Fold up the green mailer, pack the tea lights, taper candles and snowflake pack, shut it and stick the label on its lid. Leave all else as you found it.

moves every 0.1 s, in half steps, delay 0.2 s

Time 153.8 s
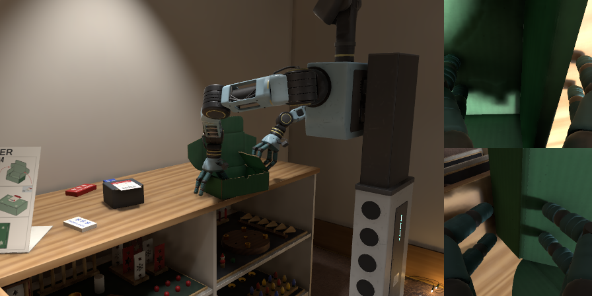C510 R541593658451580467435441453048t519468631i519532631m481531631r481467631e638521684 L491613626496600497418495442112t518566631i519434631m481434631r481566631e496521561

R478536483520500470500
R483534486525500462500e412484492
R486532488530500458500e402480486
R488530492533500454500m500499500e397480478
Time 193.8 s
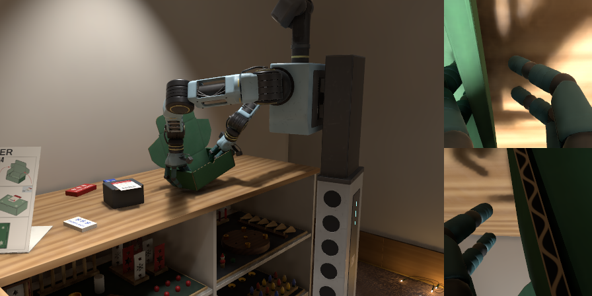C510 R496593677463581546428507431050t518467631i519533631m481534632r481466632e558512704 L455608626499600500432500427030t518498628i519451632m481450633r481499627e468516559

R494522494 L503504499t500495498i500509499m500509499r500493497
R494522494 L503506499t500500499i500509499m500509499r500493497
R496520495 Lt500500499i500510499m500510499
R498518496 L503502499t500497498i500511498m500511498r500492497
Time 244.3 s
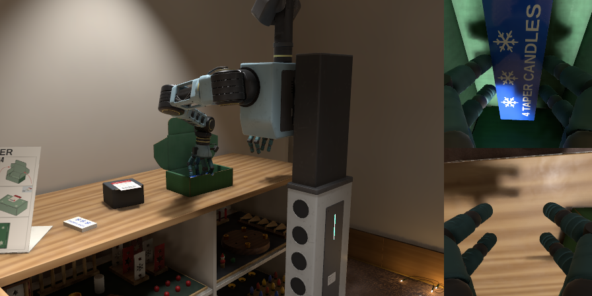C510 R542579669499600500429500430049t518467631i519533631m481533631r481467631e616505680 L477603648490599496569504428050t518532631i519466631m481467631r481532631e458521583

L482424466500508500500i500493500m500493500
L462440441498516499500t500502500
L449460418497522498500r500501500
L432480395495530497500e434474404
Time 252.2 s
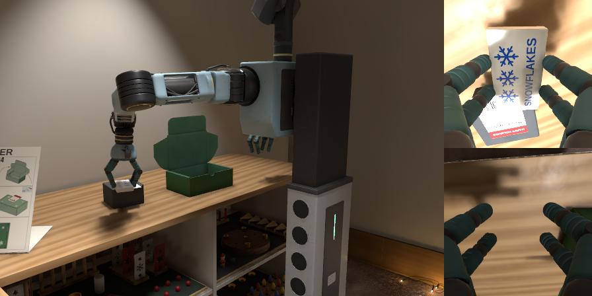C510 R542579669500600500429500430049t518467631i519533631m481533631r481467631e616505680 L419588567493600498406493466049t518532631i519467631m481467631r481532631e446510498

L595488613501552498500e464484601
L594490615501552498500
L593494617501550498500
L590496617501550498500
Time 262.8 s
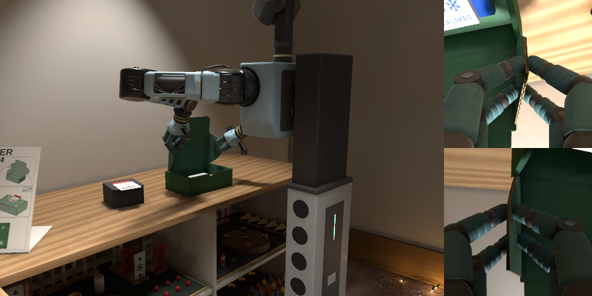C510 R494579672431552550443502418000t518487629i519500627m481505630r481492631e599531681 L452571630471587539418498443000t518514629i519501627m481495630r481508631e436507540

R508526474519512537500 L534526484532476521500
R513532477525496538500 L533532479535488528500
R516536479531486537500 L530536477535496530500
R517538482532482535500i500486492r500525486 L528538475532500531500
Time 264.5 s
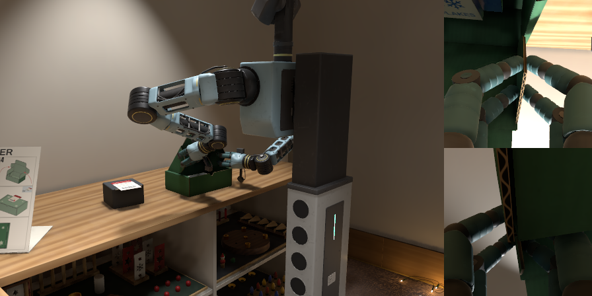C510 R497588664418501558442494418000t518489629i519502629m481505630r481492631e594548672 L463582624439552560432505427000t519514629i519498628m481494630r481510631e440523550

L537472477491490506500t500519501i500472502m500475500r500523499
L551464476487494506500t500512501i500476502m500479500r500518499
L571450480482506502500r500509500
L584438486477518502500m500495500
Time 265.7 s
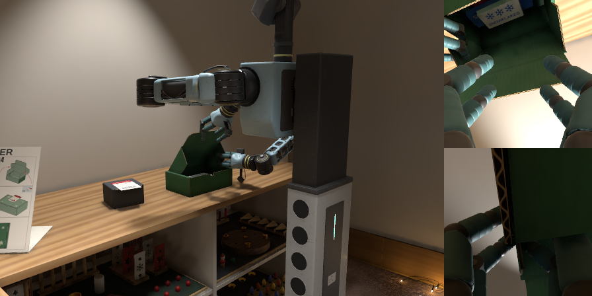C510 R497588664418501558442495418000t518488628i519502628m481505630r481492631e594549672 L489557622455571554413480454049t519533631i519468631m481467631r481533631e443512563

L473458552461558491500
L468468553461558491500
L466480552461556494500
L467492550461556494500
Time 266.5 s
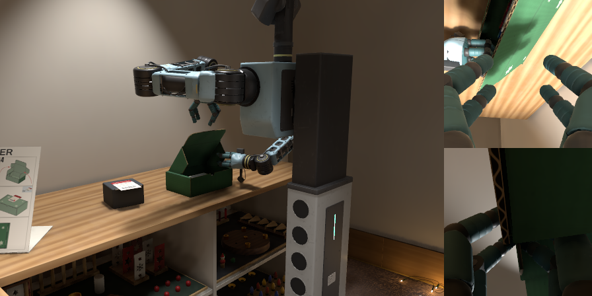C510 R497588664418501558442495418000t518488628i519502628m481505630r481492631e594549672 L482544639494596528406486530049t519533631i519467631m481467631r481533631e443504563

L495544526469544496500
L504548512476536496500
L512550496487524498500
L519550486493512500500
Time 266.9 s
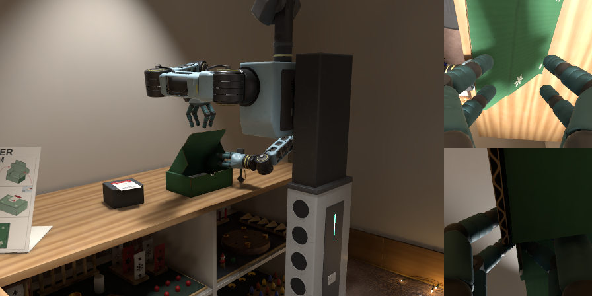C510 R497588664418501558442495418000t518488628i519502628m481505630r481492631e594549672 L479550647506600501423503563049t519533631i519467631m481467631r481533631e450506575

L522548478499506504500
L522546474506502506500
L521544475514500514500m500498501e484510480
Ri500480486 L516544479523500523500i500499501
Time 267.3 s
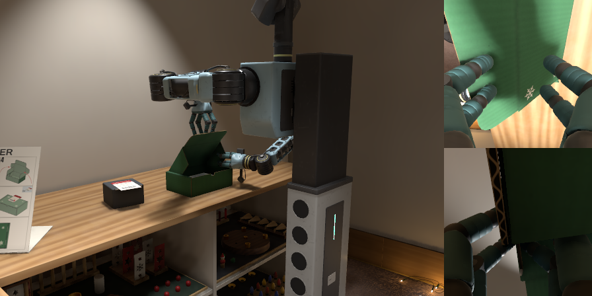C510 R498589664418501558442495418000t518488628i519502628m481505630r481492631e594549672 L481558646506600494430508571049t519533631i519467631m481468630r481533631e452510577

L511538483533500534500
L510534485542500542500m500497501
Rt500505498 L508528488547500545500i500498501
L506524492548500546500m500496501
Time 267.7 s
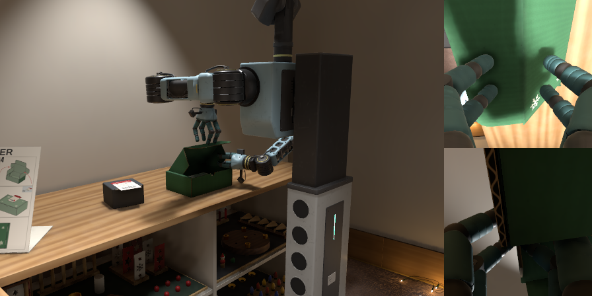C510 R497589664418500558443495418000t518488629i519502629m481505630r481492630e594549672 L484565643494600506430492571049t519533631i519468631m481469631r481533631e449511574

L503520495543500540500m500496501
L504516498536500533500i500496501m500499500
L503508499520500518500m500501500
Ri500480486 L500500500503500502500i500496500
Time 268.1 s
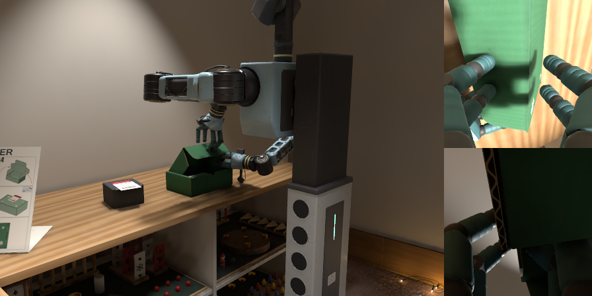C510 R497589664418500558442495418000t519488629i519502628m481505630r481492630e594549672 L484569642468589531437455564048t519533631i519469631m481466631r481533631e448510572

L497494501485500483500i500495501
L497488501470500469500
L497484501460500459500
L496482502457500457500
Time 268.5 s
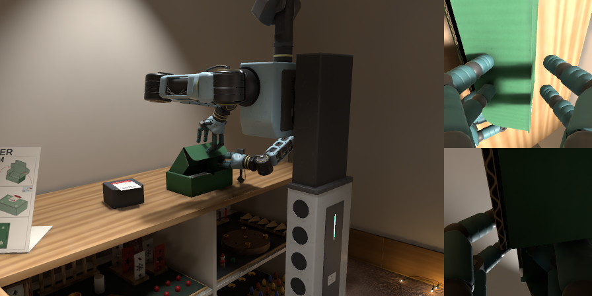C510 R497589664418500558442495418000t518488629i519502628m481505630r481492630e594549672 L485570642463585536440448561049t519533631i519468631m481466631r481533631e448510573

Ri500479486m500482490 L496482502462500460500i500499500
L496486502469500467500i500501499m500501499
L499490502480500480500i500502499
Li500502499
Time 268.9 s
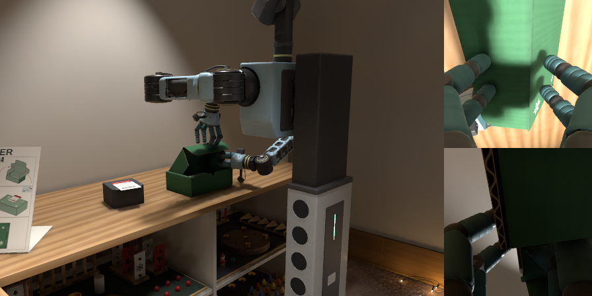C510 R497589664418501558442495419000t518488629i519502628m481505630r481492630e594549672 L484567642488599512431483570052t519533631i519464632m481466631r481533631e448511573

Ri500479485 Lm500501500
Li500501500
Rr500523487
Rt500504499i500484490m500486493r500518491 L501500496t500506500i500494500m500494500r500506500
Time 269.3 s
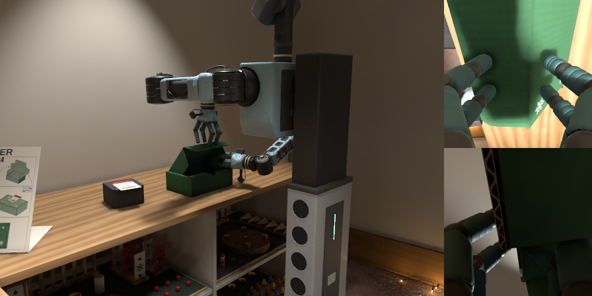C510 R497589664418501558442495419000t518488629i519502628m481505630r481492630e594549672 L484566643497600503430496571050t519533631i519466631m481467631r481533631e449511574

R501500496t500501500i500494497m500495498r500506498 L502498494498500499500t500518500i500482500m500480500r500518500
R503498495t500499500i500501500m500501500r500499500 L502496489498498496500t500529500i500471500m500463498r500529500
R506498492t500497500i500503500m500503500r500497500 L503494488496498495500t500524500i500474500m500462495r500527499
R509496489500498500500t500495500i500505500m500505500r500496500 L503494485494498494500i500481499m500476496r500518499
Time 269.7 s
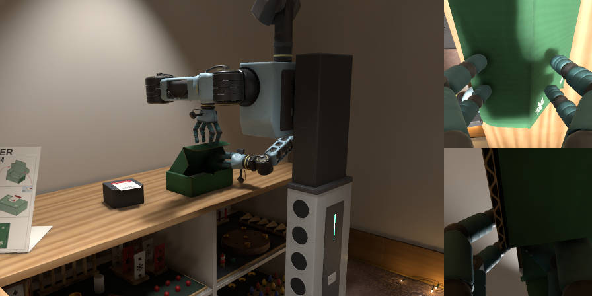C510 R497589664418501558442495419000t518488629i519502628m481506630r481491631e594549672 L485566642497600503430496571063t519540631i519461631m481461631r481539631e449511574

R518496480500496500500t500488501i500518501m500516500r500487499 L504494483494498494500t500506500m500495500r500508499
R528494473500494500500i500517502r500486499 L507492483494498494500t500503500i500497500m500505503
R539492463498498496500t500496502r500490500 L507492483494498494500
R546490456494502491500m500505500r500497500 L507492483493498493500i500501500
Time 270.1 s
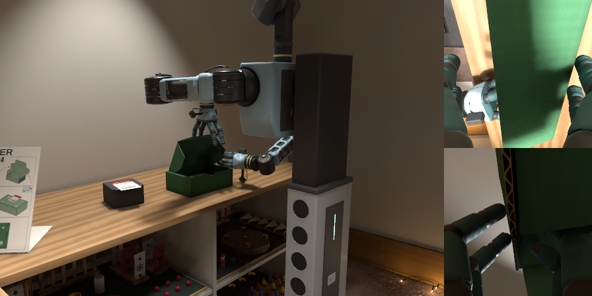C510 R500588662418501557443495418018t518479630i519513630m481515631r481482631e595549672 L485565640501600499429501570112t519566631i519433631m481428629r481566631e448512573

R552490453487508484500 L505492482493498493500e496492495
R555490460482516476500 L504492483493498493500e496492495
R557490483478522468500i500501500r500501500 L504492483493498493500m500501500e496494495
R558490507472524462500e529474510 L505492484493498493500e499502497
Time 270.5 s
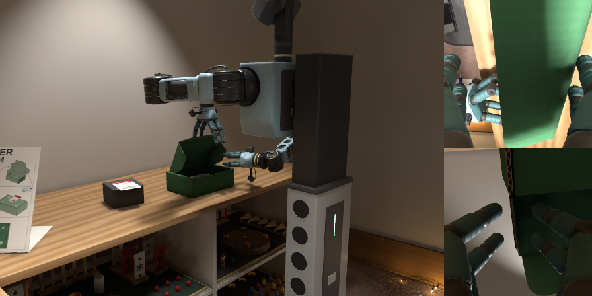C510 R508587655419510558442494419029t518477631i519522631m481523631r481476631e600548672 L486564637505600495428507569112t519567631i519434631m481433631r481567631e448512572

R557490537468524457500e538450518 L505492484494500494500
R550490562468520455500e546430525 L505492484494500494500
R530494582464508457500 L504494486495500497500
R500496594460496462500 L502496489495498497500
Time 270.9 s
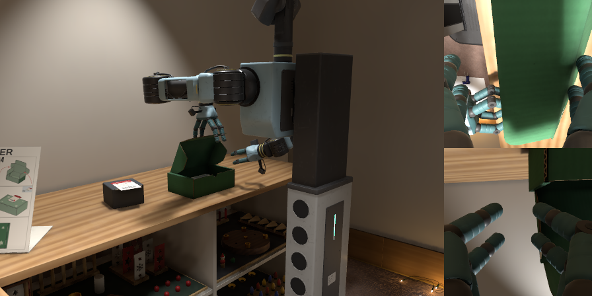C510 R518586658433538564430497429029t518477631i519523631m481523631r481477631e606544673 L487562635509599492428512568112t519567631i519434631m481434631r481567631e447511571

R462496604457482471500 L503496492
R431494608454472479500
R405490605453466484500
R388486597451464487500 L499500497r500499501
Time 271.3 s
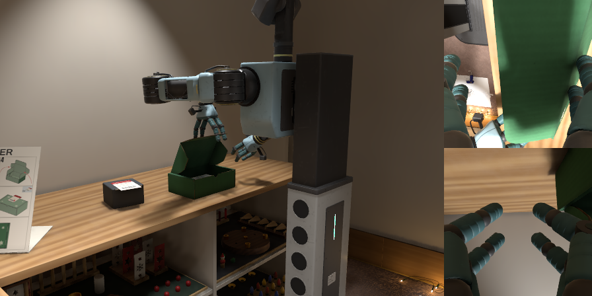C510 R517587674443565549432496426029t518477631i519523631m481523631r481477631e614529677 L488562634511599489428515568112t519567631i519434631m481434631r481567631e447511571

R374486582453462488500
R367488568452462490500 Lt500499500
R360498542453462488500 L501506496
R358512516453462488500 L501512496r500498500
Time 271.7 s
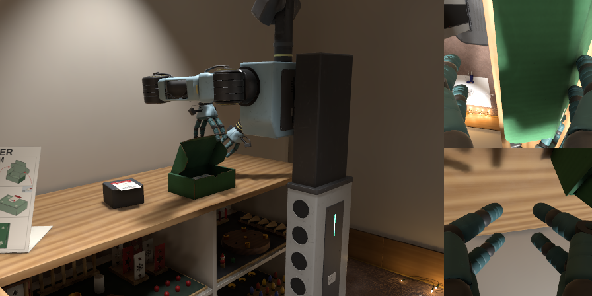C510 R498587690443581515448480417029t518477631i519523631m481523631r481477631e606523682 L488562634511599489428515568112t519567631i519434631m481434631r481567631e447511571

R366530481453462488500 L501524496502500501500
R383548452457466489500 L501532496
R413558433465472491500 L502540494503500502500
R442558428477480492500 L503542495503500502500r500497501
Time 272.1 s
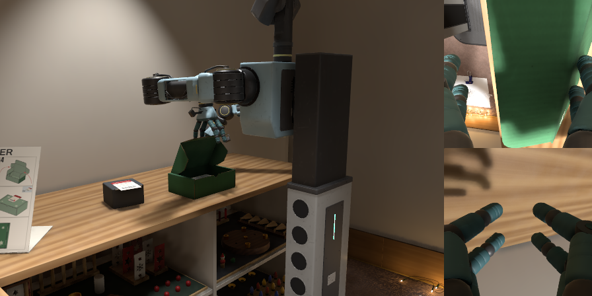C510 R474589692450584479465458416029t518477631i519523631m481523631r481477631e577526682 L488564634510599490428515568112t519567630i519434631m481434631r481567630e447512571

R467552437487488494500 L503544495503500502500
R485544450 L505544496r500497502
R498532463498498499500 L502544497503500502500t500498501
R504522472 L501544498502500504500
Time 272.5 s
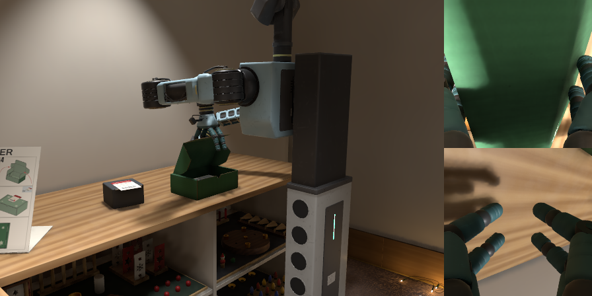C510 R464598682457582462473448419029t518477631i519523631m481523631r481477631e555532672 L488571633509599491428512568112t519567631i519434631m481434631r481567630e447515570

R506512480e505500503 L496546502504500505500r500493503
R506506487e509498504 L491544506506500506500t500493504r500491504
R506502494e507498504 L485540512509500508500t500491504m500502501r500489504
L479536517509500511500t500490504i500502501m500503501r500487505
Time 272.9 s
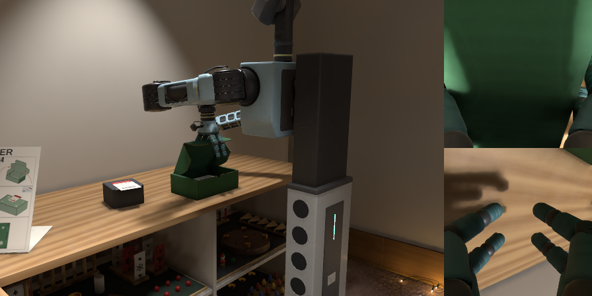C510 R464602677458582461473448419029t518477631i519523631m481523631r481477631e555535670 L488577634505600495427507568112t519572629i519433630m481432630r481572629e447518570

L477532521511500512500t500490503r500488504
L475528524513500513500m500503501r500490503
L472522525513500513500t500496502i500503502m500503501
L471514526513500513500t500499501r500497501
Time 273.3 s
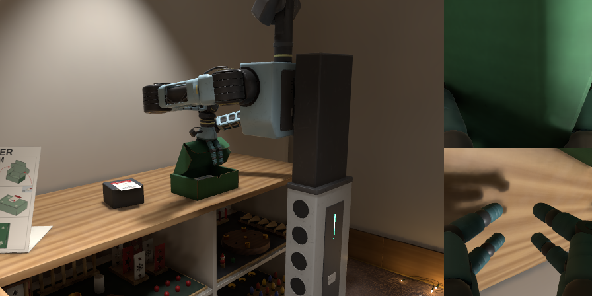C510 R464603676458582461473448419029t518477631i519523631m481523631r481477631e556534671 L484583637496600504427495569112t519563632i519433630m481433631r481563632e447519570

L471508526514500514500t500504499m500502501r500500501
L475504524517500518500t500505498r500503499
L479504517522500522500m500499500r500505498e501492503
L485506512524500525500r500506498
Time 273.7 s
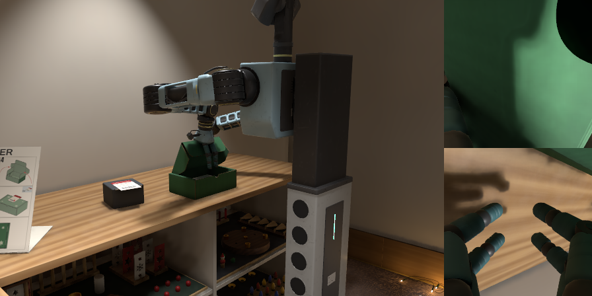C510 R464603676458582461473448419029t518477631i519523631m481523631r481477631e556534671 L479586642487599512428483568112t519563633i519434632m481435631r481559634e447519570

L492508504526500527500r500505498
L497512501526500527500i500501500r500504499
L502514497526500527500
L503514495527500528500
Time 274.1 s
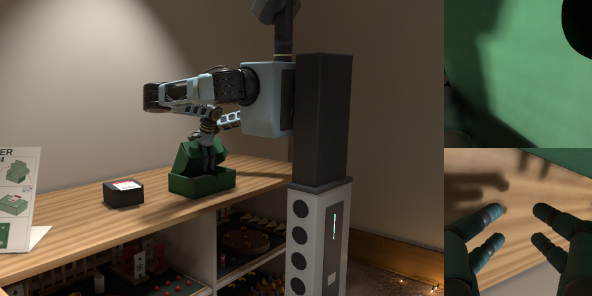C510 R464603676458582461473448419029t518477631i519523631m481523631r481477631e556534671 L476586644475594523431466565112t519566631i519435632m481434631r481564632e447518570

L502512497525500524500
L502510497520500520500r500499500
L501506498513500513500
hold
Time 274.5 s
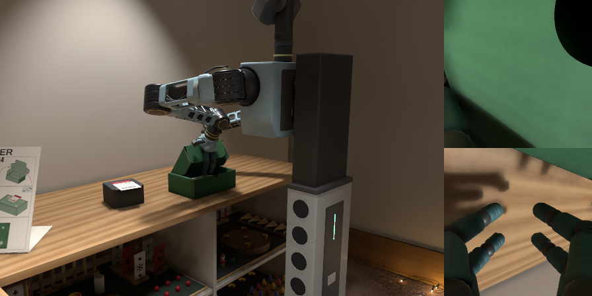C510 R464603676458582461473448419029t518477631i519523631m481523631r481477631e556534671 L476588644460584537439445557112t519566631i519435632m481434631r481567631e448520570

Li500500499
Lm500499500
hold
R503496499502498501500t500504499i500496500m500496500r500504500 Li500499500
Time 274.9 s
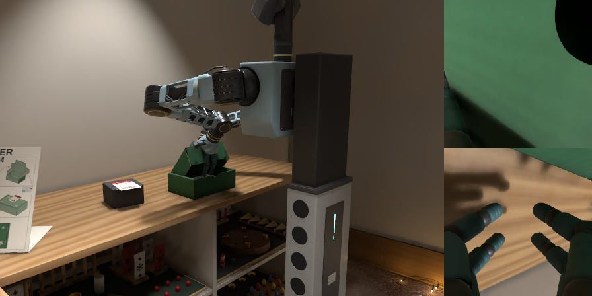C510 R464603676458582461473448419029t518477631i519523631m481523631r481477631e556534671 L476589644457581540441441555112t519566631i519435631m481434631r481566631e448520571

R507482507505490503500t500505499i500495499m500495499r500505499 L502498497m500501500
R513464516511478505500t500503500i500497501m500497501r500503501 L503496495
R521444523518466509500t500505499i500493498m500493498r500507498 L506494492m500502500
R527432525522458510500t500499500i500501500m500501500r500499500 L505494489
R531428511526450512500t500499500i500501500m500501500r500499500 L507496486
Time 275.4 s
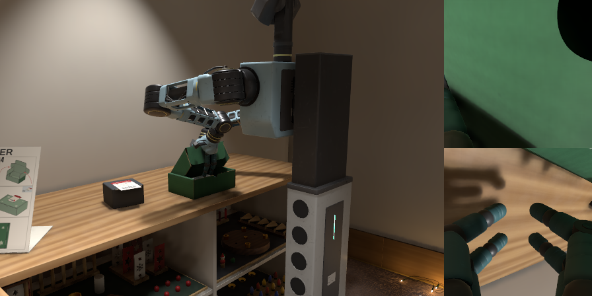C510 R465600678459582461478450416022t518481631i519519630m481519630r481480631e557533672 L476588644457581540441441555112t519566631i519434631m481433631r481566631e448520571

R532430492527446513500m500502501r500498501 L507500483m500501501
R534436467529442514500i500501501 L506502480m500501501
R534440448530440513500e537466524 L507502478i500501501
R535444437530438513500e534466520 L507502478
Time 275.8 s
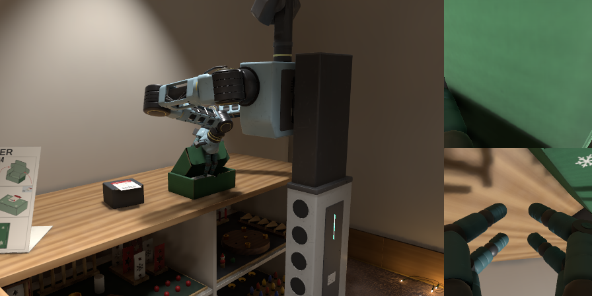C510 R470589680463585462507462408021t518481631i519518630m481519630r481481630e562527677 L477588642457581540441441555112t519566631i519433631m481434631r481566631e448520570

R532446433530440513500e532468516 L506502480m500502501
R531452439526446512500e526476512 L505502482
R525462447522454510500e516480508 L503502485
R516476465513470506500 L502502489r500501500
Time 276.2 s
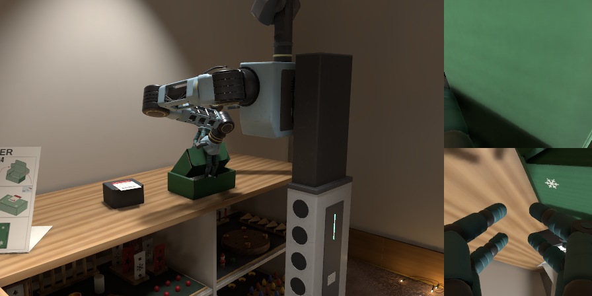C510 R476579671469589467543482411022t518481631i519519631m481519631r481481631e569522681 L478588639457581540441441555112t519566631i519433631m481434631r481566631e447521569

hold
Li500502500
hold
R501498498
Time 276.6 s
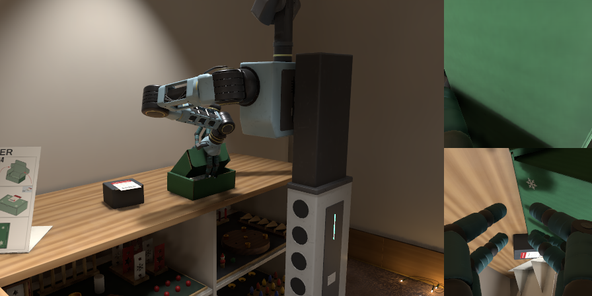C510 R479574665471591470560493421022t518481631i519519631m481519631r481481631e572519683 L479589637457581540441441555112t519566631i519434631m481434631r481566631e447521568

R503498495 Lr500499500
R509500487 Li500499500m500501500
R515504474 Lm500500499
R523508462 Lm500500499
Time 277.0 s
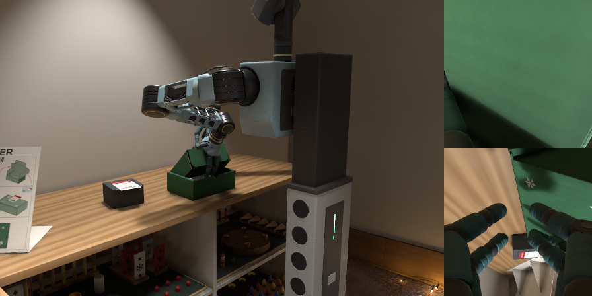C510 R480574665471591469561493421022t518481631i519519631m481519631r481481631e572519683 L479589637457581540441441555112t519566631i519435631m481434631r481566631e447521568

R529512457 Lm500499500
R529514459500502500500 Lm500500501
R526516464 L502500497
R520518473
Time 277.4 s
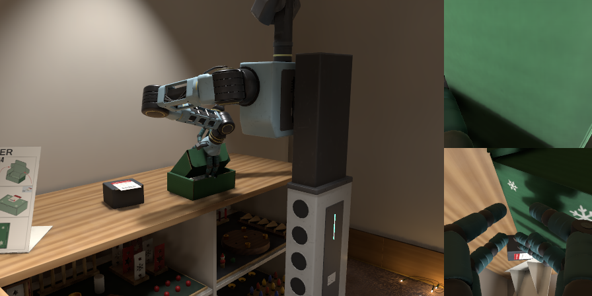C510 R483575659471591469561493421022t518481631i519519631m481519631r481481631e575520683 L479589637457581540441441555112t519566631i519433631m481434631r481566631e447521568

R517520478 L503500495502502501500
R515520484 L504498493
R514522486i500506502 L507498493
R512522489 L506498494m500503501
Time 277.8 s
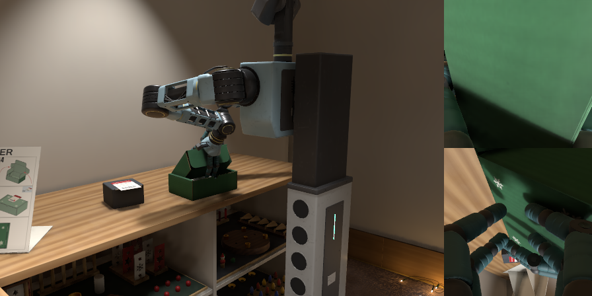C510 R487578655471591470560493420017t518481631i519514629m481519631r481481631e578521684 L479589637457580541442441555112t519566631i519434631m481433631r481566631e447521568

R509520489i500510503 L505496496
R507516493i500512504
Ri500514505 Lm500504502
Ri500516505 L500496500m500505502
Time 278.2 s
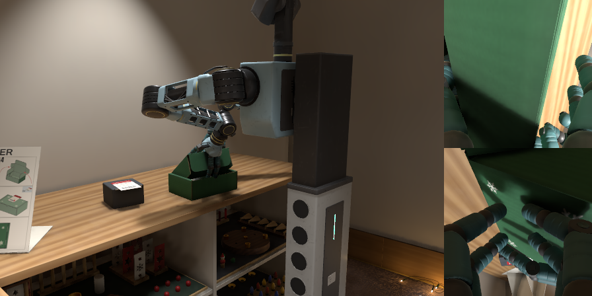C510 R488580653471591470560493420014t518481631i519511628m481519631r481481631e579522684 L480589635457580541442440556112t519566631i519434631m481432630r481566631e447521568

Ri500518506 Lm500506502
Ri500519506
R505510496i500521506 Lm500506502
R506510494i500521505 L500496500500502500500m500506502
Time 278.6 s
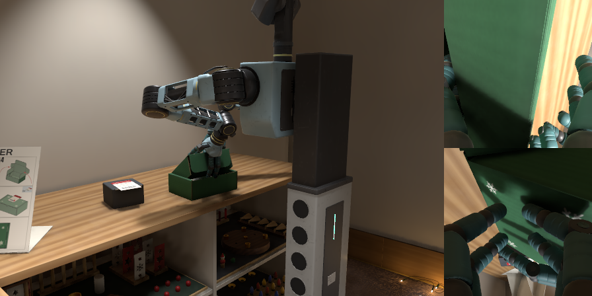C510 R488580653471591470560493421015t518481631i519512628m481519631r481481631e579522684 L480589635456580541442440556112t519566631i519434631m481432630r481566631e447521569

R507514493i500522505 L501496498501504498500
R507514490i500519504 L503496495501508498500
R508516488 L503496495501508498500
R508516488 L503496495500508500500m500506503
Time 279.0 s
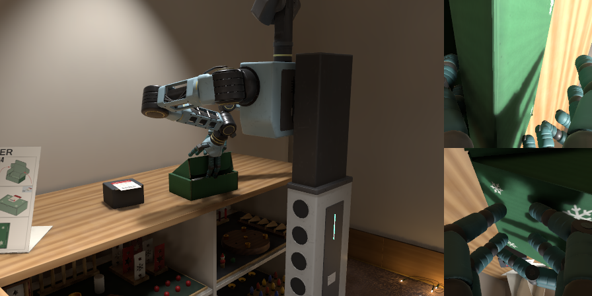C510 R489582653471591470560493421023t518481631i519520631m481519631r481481631e580522684 L481589635457580542443440556112t519566631i519434631m481433631r481566631e447521568

R508518488 L503496495500506500500
R508520488i500512502e500502500 L502494497500504500500
R509520489i500511502 L501492498
R508520491i500511502 L498492499
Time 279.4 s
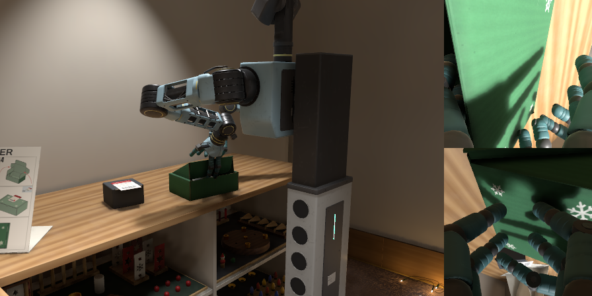C510 R490583651471591470560493421025t518481631i519522632m481519631r481481631e581523684 L481589635459580544446440559112t519566631i519434631m481433631r481566631e446521567

R507518493i500511502 L497492501
L499494502498500499500m500507502
Ri500511502
hold
